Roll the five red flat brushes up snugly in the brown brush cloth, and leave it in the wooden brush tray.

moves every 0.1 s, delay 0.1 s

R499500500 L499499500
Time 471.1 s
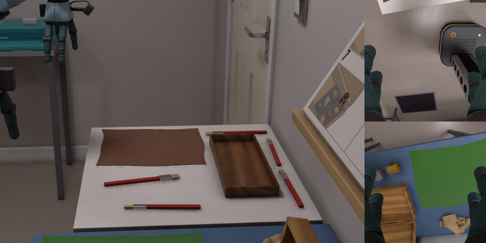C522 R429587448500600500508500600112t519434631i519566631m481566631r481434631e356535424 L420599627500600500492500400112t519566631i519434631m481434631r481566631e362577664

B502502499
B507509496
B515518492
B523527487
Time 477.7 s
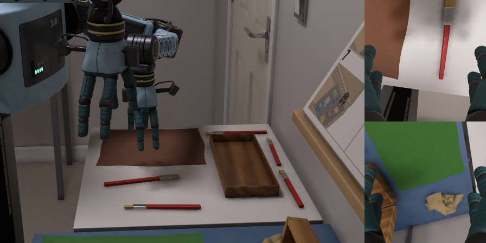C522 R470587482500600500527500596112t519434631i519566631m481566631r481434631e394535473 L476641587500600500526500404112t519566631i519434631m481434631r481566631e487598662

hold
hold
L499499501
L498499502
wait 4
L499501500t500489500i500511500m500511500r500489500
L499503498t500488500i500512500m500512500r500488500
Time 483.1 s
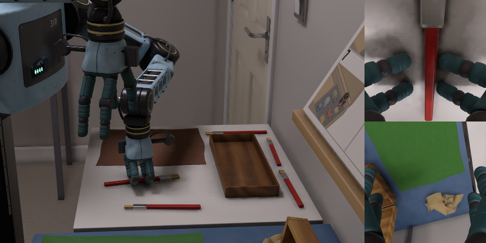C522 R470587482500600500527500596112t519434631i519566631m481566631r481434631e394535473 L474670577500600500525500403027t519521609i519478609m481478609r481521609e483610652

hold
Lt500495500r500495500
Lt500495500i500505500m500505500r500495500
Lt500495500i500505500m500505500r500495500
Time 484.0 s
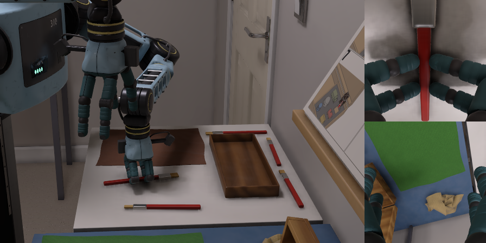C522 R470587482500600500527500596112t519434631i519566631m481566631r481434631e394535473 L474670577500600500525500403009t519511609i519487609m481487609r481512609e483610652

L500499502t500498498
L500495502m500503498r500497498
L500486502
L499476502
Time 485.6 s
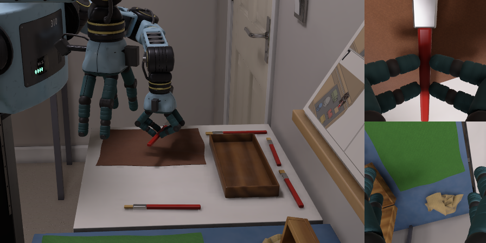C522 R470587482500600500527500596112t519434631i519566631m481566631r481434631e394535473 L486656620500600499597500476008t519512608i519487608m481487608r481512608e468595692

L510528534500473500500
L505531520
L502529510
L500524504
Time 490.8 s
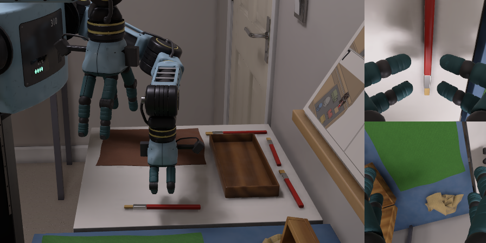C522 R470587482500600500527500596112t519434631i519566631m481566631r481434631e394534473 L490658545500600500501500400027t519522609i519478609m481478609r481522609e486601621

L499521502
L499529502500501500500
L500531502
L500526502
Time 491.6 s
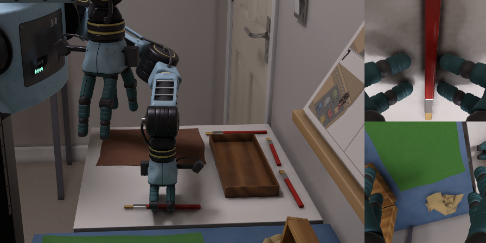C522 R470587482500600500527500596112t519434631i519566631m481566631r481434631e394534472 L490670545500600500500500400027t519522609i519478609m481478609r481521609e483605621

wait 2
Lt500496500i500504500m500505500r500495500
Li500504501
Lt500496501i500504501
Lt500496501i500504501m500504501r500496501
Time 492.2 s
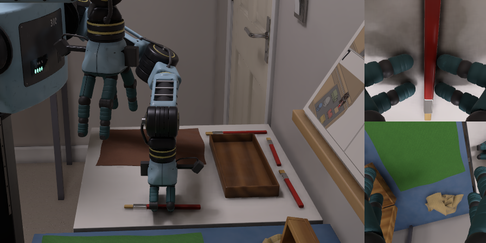C522 R470587482500600500527500596112t519434631i519566631m481566631r481434631e394534472 L490670545500600500500500400021t519519608i519481608m481482608r481518608e483605621

Lt500496501i500504501m500504501r500496501
Lt500495501i500504501m500504501r500496501
Lt500495500i500504500m500504500r500495500
Lt500495500i500505500m500504500r500495500
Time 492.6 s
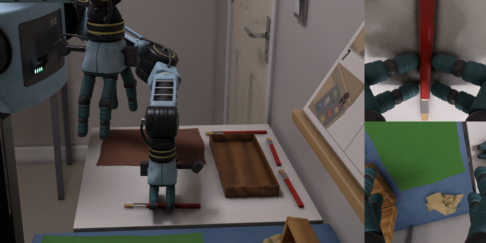C522 R470587482500600500527500596112t519434631i519566631m481566631r481434631e394534472 L490670545500600500500500400012t519513609i519486609m481486609r481514609e483605621

Lt500499500i500501500m500500501r500500501
Lt500500499i500502499m500502499r500499499
Lt500499498i500503497m500504497r500497497
Li500503498m500503498r500497498
L500499501
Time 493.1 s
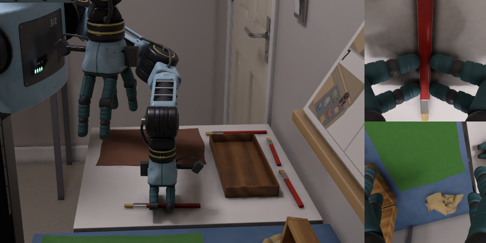C522 R470587482500600500527500596112t519434631i519566631m481566631r481434631e394534473 L490670545500600500500500400009t519512608i519487608m481487608r481512608e483605621

L500494501
L500486502
L500477502
L499468509500495500500
L497461521500487500500
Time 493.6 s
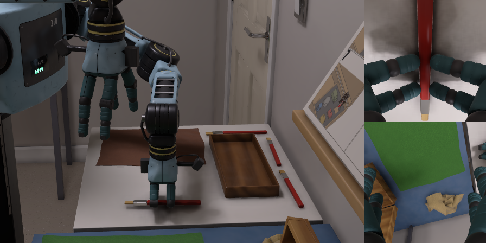C522 R470588482500600500527500596112t519434631i519566631m481566631r481434631e394534473 L490668545500600500500500400008t519512608i519487608m481488608r481512608e484604621

L495464538500478500500
L495473554500470500500
L494485566500465501500
L493493573500463501500
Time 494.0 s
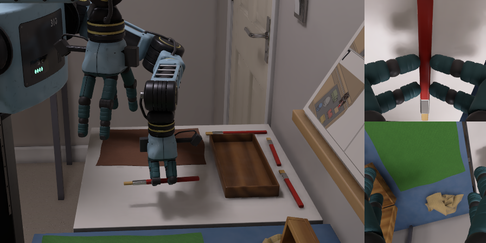C522 R470587482500600500527500596112t519434631i519566631m481566631r481434631e394534472 L489658551501600500514499401008t519512608i519487608m481488608r481512608e488602631

L492497575501462501500
L492499576501462501500
L492500576501461501500
L492500576501461501500
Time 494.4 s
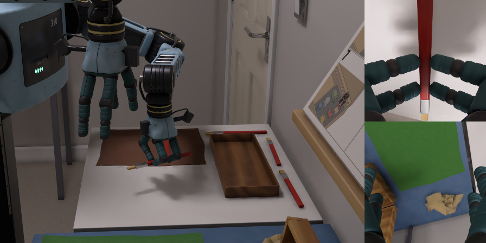C522 R470587482500600500527500596112t519434631i519566631m481566631r481434631e394534472 L487655573501600499550499414008t519512608i519487608m481488608r481512608e487603653

L492501576501461501500
L492500576501461501500
L492500576501461501500
L492500575501462501500
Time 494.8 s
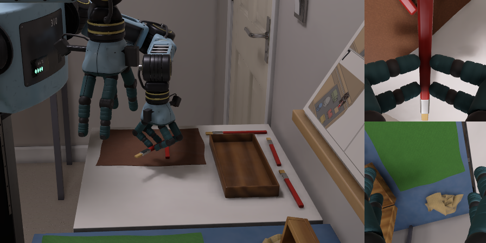C522 R470587482500600500527500596112t519434631i519566631m481566631r481434631e394534472 L485655598501600499583499445008t519512608i519487608m481488608r481512608e479601675

L492502572501463501500
L492506567501466501500
L493512557501470500500
L495521545501476500500
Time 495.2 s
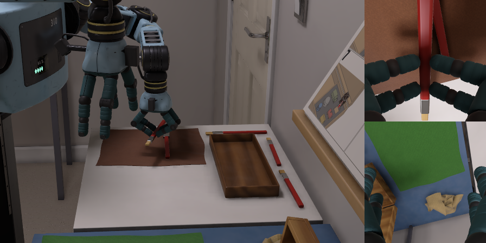C522 R470587482500600500527500596112t519434631i519566631m481566631r481434631e394534472 L483656620500600499598499481008t519512608i519487608m481488608r481512608e465593695

L496527531501483500500
L498529519
L498527509500495500500
L499522504
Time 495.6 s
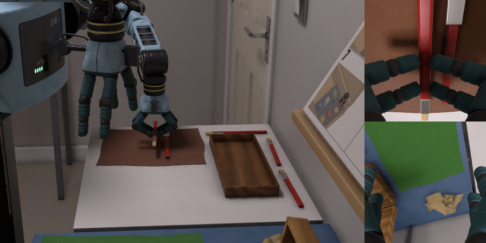C522 R470587482500600500527500596112t519434631i519566631m481566631r481434631e394534472 L481663632500600500600500503008t519512608i519487608m481488608r481512608e457587701

L499515502
L499508501
hold
hold
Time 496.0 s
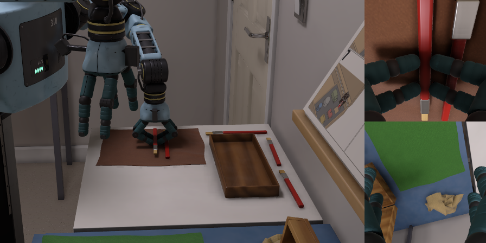C522 R470587482500600500527500596112t519434631i519566631m481566631r481434631e394534472 L481669633500600500600500505008t519512608i519487608m481488608r481512608e456589701

hold
hold
Lt500499500i500501499m500502499r500498499
Lt500501500i500501500m500501500r500501500
Lt500502500i500498500m500498500r500502500
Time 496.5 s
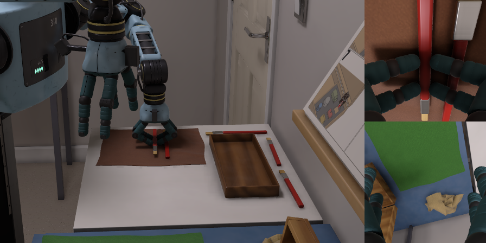C522 R470587482500600500527500596112t519434631i519566631m481566631r481434631e394534472 L481669633500600500600500505009t519512608i519487608m481487608r481512608e456589701

Lt500504500i500496500m500495500r500504500
Lt500506500i500493500m500493500r500506500
hold
Li500497501
Lt500502501
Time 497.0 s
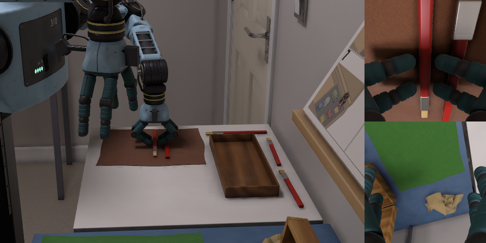C522 R470587482500600500527500596112t519434631i519566631m481566631r481434631e394534472 L481669633500600500600500505020t519518608i519482608m481482608r481518609e456589701

L499494500
L499484500
L499471500
L499457500m500500501
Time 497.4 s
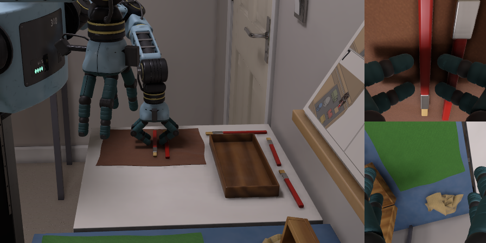C522 R470587482500600500527500596112t519434631i519566631m481566631r481434631e394534472 L481668633501600500600500505023t519520609i519481609m481480609r481519609e456588701

L499452500
L499454500
L499465501
L499478501
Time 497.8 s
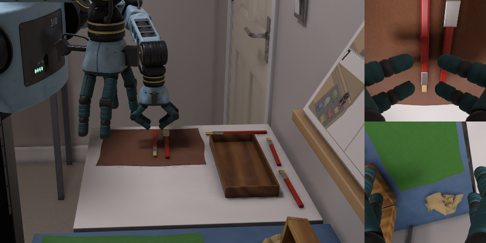C522 R470587482500600500527500596112t519434631i519566631m481566631r481434631e394534472 L481655633501600499600499505023t519520609i519481609m481480609r481519609e455583703

hold
hold
hold
hold
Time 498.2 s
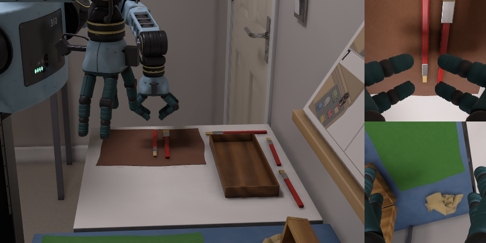C522 R470587482500600500527500596112t519434631i519566631m481566631r481434631e394534472 L481649633501600500600499505023t519520609i519481609m481480609r481519609e454581703

Li500499500r500501501
Lt500505507i500494507m500495507r500506508
Lt500518518i500480518m500481518r500520519
Lt500534522i500464522m500464522r500536522
Lt500539515i500463517m500463516r500537516
Lt500527505i500469506m500469506r500531506
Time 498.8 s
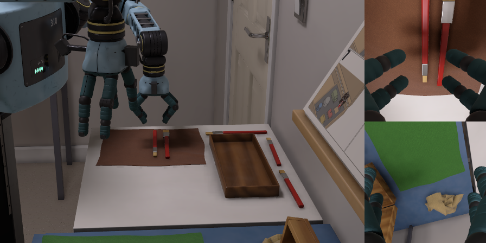C522 R470587482500600500527500596112t519434631i519566631m481566631r481434631e394534472 L481649633500600500600500505055t519536626i519465624m481465625r481535625e454581703

Lt500515499i500482500
Lt500506499
hold
L501500501500501500500t500495500i500507500m500507500r500494500
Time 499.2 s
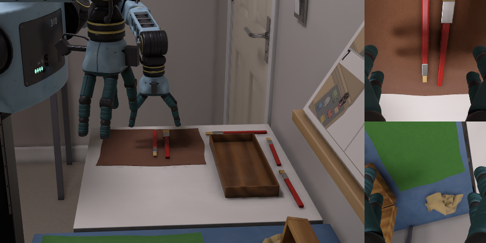C522 R470587482500600500527500596112t519434631i519566631m481566631r481434631e394534472 L481649633500600500600500505112t519565631i519435631m481435631r481565631e454581703

L508500503500507500500t500488500i500513500m500513500r500488500
L517501507500514500500t500488500r500488500
L530501511500523500500t500489500i500512500m500511500r500489500
L539502515500531500500t500488500i500512500m500512500r500489500
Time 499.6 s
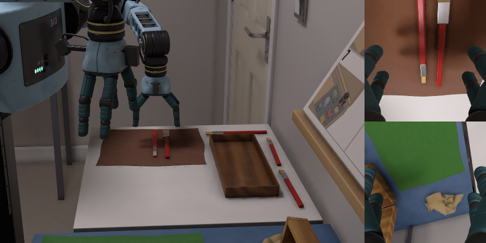C522 R470587482500600500527500596112t519434631i519566631m481566631r481434631e394534472 L483649634500600500600500499095t519556631i519444631m481445631r481556631e454581703

L547502518500536499500t500488500i500512500m500512500r500489500
L550502519500539499500t500489500i500512500m500512500r500489500
L552502520501541499500t500489500i500512500m500511500r500489500
L552503520501541499500t500488500i500512500m500512500r500489500
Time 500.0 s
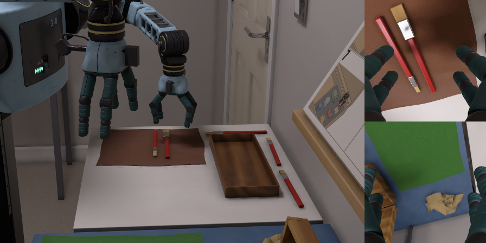C522 R470587482500600500527500596112t519434631i519566631m481566631r481434631e394534472 L496650638500600499594500466069t519542631i519457631m481457631r481545631e456582702

L552503520500542499500t500488500i500512500m500512500r500489500
L552503520500542499500t500488500i500512500m500512500r500488500
L552502521500542498500t500488500i500512500m500512500r500488500
L552502521500541498500t500494500i500510500m500511500r500488500
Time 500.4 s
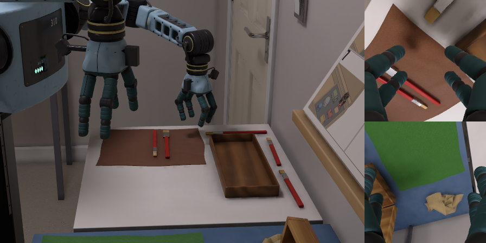C522 R470587482500600500527500596112t519434631i519566631m481566631r481434631e394534472 L512651645499600500570500429043t519529631i519470631m481470631r481533631e460586700

L551502520500541498500t500495500i500505500m500506500r500494500
L549502519501539499500i500504500m500504500r500494500
L543502517501535499500t500496499i500504499m500504499r500496499e521505482
L535502514501528499500t500493498i500509497m500509497r500491497
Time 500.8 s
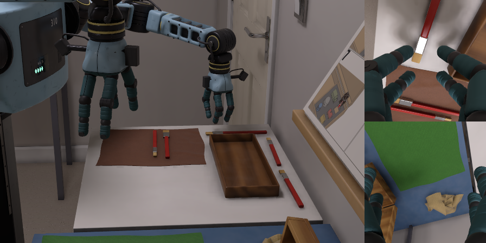C522 R470587483500600500527500596112t519434631i519566631m481566631r481434631e394534472 L528652651499600499534500406026t519521631i519479631m481479631r481523631e466589695

L523501509500519498500t500499500i500501500m500501500r500498500
L512500505
Lt500503501m500496501
hold
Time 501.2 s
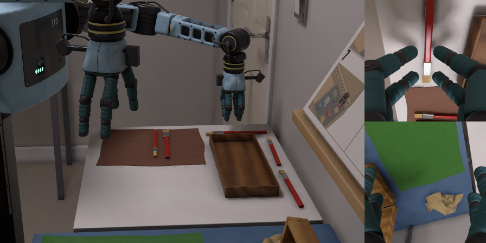C522 R470587483500600500527500596112t519434631i519566631m481566631r481434631e394535472 L537653654500600499509499400019t519518631i519483630m481483630r481518631e470590691

hold
hold
L500510500501500500500
L500520500
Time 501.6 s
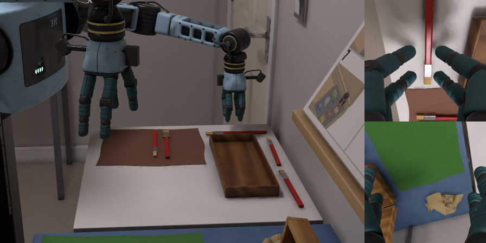C522 R470587483500600500527500596112t519434631i519566631m481566631r481434631e394535473 L538653655500600499508499400022t519519631i519481631m481481631r481519631e470590691

L499529500
L499530501
L499526500
L499520500
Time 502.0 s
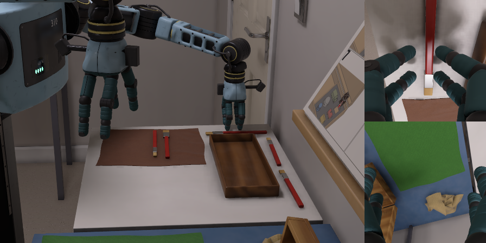C522 R470587483500600500527500596112t519434631i519566631m481566631r481434631e394535473 L538661655500600500508500400022t519519631i519481631m481480631r481519631e471592690

L499512500
hold
L499503501500500500500
Lr500501500
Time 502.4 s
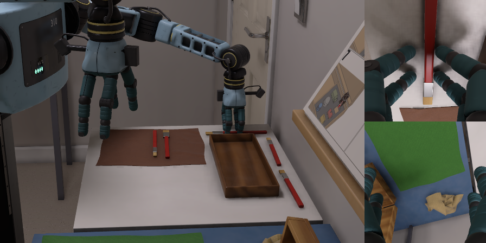C522 R470587482500600500527500596112t519434631i519566631m481566631r481434631e394535473 L538665655500600500508500400022t519519631i519481631m481480631r481519631e471593689

Li500499500
hold
Lt500495500i500504500m500504500r500496500
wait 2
Lt500495500i500505500m500504500r500495500
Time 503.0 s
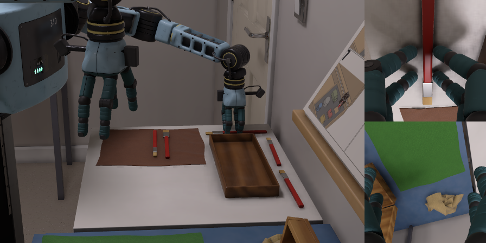C522 R470587482500600500527500596112t519434631i519566631m481566631r481434631e394535473 L538665654500600500508500400016t519516631i519484631m481483631r481517631e471594689

Lt500495500i500505500m500504500r500495500
Lt500495500m500504500
Lt500495500i500505500m500504500r500495500
Lt500500499i500499500m500504500r500495500
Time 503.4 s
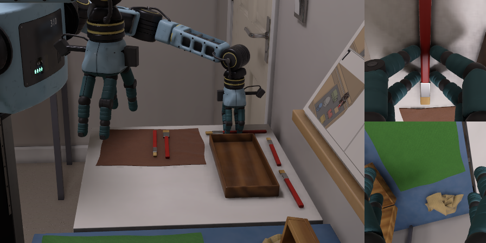C522 R470587482500600500527500596112t519434631i519566631m481566631r481434631e394535473 L538665654501600500508500400010t519513632i519487631m481487631r481513631e471594689

Lt500497499i500503499m500502499r500497499
Lt500494497i500509496m500507497r500492496
Lt500490496i500515494m500512494r500487494
Lt500490496i500516493m500514494r500485494
L499501500i500515494r500486494
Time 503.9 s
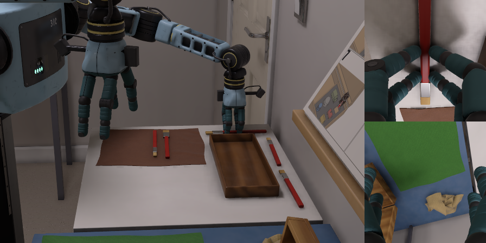C522 R470587482500600500527500596112t519434631i519566631m481566631r481434631e394535473 L538665655500600500508500400008t519511631i519488631m481488630r481512631e471594689

L499498500
L499492500
L498483500
L496472499500498500500
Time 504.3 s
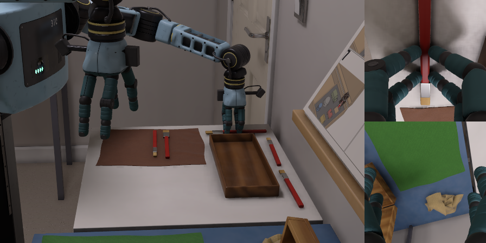C522 R470587483500600500527500596112t519434631i519566631m481566631r481434631e394535473 L538664655500600500508500400007t519511631i519488631m481488630r481512630e471593689

L488464495500489500500
L478460490500479500500
L464468484500468500500
L454478479500460500500
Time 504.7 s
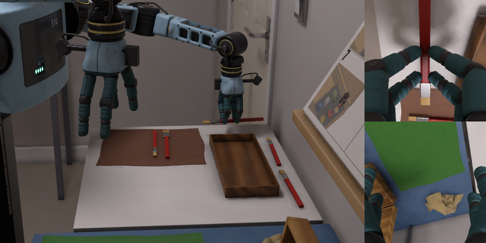C522 R470587483500600500527500596112t519434631i519566631m481566631r481434631e394535472 L535654653500600500520500402007t519511631i519488631m481488630r481512630e470590692

L447488476499456501500
L443495475499454501500
L442498474499453501500
L441500474499453501500
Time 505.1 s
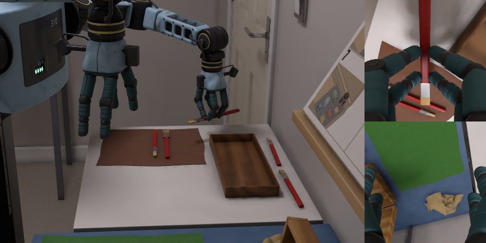C522 R470587483500600500527500596112t519434631i519566631m481566631r481434631e394535473 L522650647501600500556500417007t519511631i519488631m481488630r481512630e464587697

L441500473499453501500
L441501474499453501500
L442502474499453502500
L445506475499455502500
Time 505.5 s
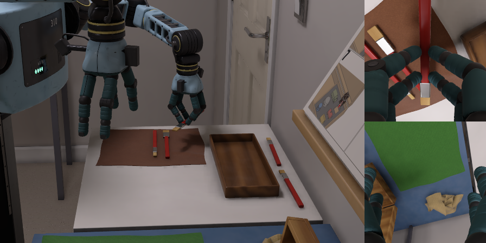C522 R470587482500600500527500596112t519434631i519566631m481566631r481434631e394535473 L502650638501600500591499459007t519511631i519488631m481488630r481512630e459585700

L452513478499461501500
L461521483500469501500
L473526488500480501500
L484527493
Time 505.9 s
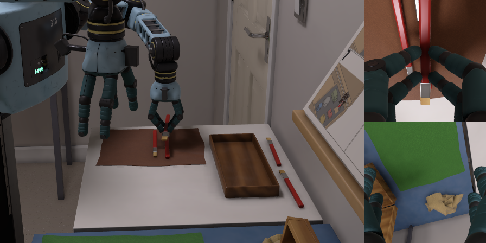C522 R470587482500600500527500596112t519434631i519566631m481566631r481434631e394535473 L488654631501600500600499499007t519511631i519488631m481488630r481511630e458586701

L492524497
L496519499
hold
hold
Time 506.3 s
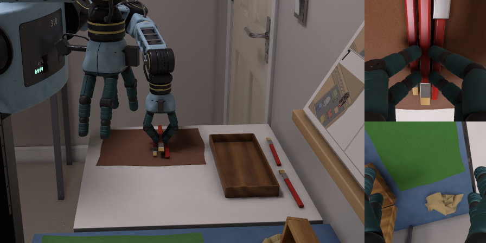C522 R470587482500600500527500596112t519434631i519566631m481566631r481434631e394535473 L485661630500600501600500505007t519511631i519488631m481488630r481511630e459589700

L499502500
hold
hold
hold
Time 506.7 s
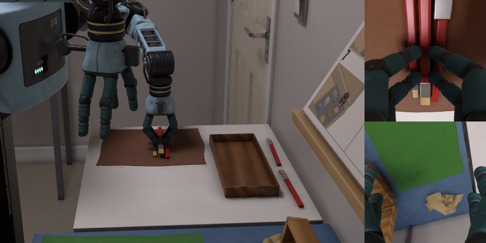C522 R470587482500600500527500596112t519434631i519566631m481566631r481434631e394535473 L485662630500600500600500505007t519511631i519488631m481488630r481511630e459590699

hold
hold
L500498500t500494498i500510496m500509497r500491497
L500497500t500499499i500502499m500502499r500498499
L499496500t500502500i500498500m500498500r500502500
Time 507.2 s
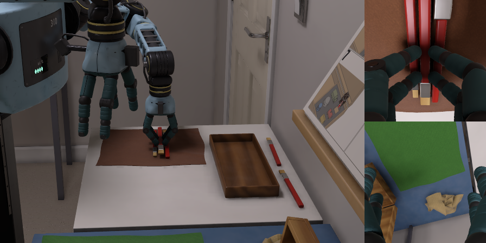C522 R470587482500600500527500596112t519434631i519566631m481566631r481434631e394535473 L485662630500600500600500505007t519511631i519488631m481488630r481512630e459590699

L499495500t500504500i500496500m500496500r500504500
L499490501t500507500i500494500m500493500r500507500
L501482500t500519500i500481500m500481500r500519500
L507474498t500528500i500472500m500472500r500528500
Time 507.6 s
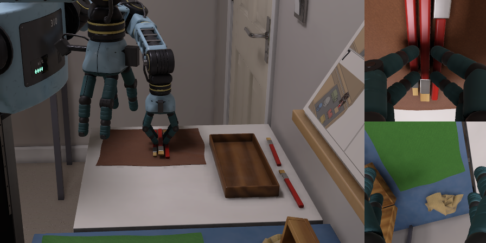C522 R470587482500600500527500596112t519434631i519566631m481566631r481434631e394535473 L485661630500600500600500505013t519514631i519485631m481486631r481514631e459590700

L516470494i500476500
L530474489t500514500m500485500
L542482486r500507500e524509482
L551490483e529513475
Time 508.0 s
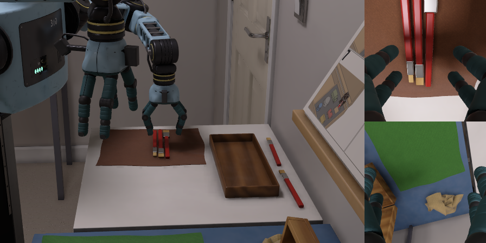C522 R470587482500600500527500596112t519434631i519566631m481566631r481434631e394535473 L490653628500600500600500505066t519542631i519459631m481459631r481540631e461589699

L555496482500500501500e531515470
L556499481e531515467
L556501480500501501500e531513464
L556501481500501501500
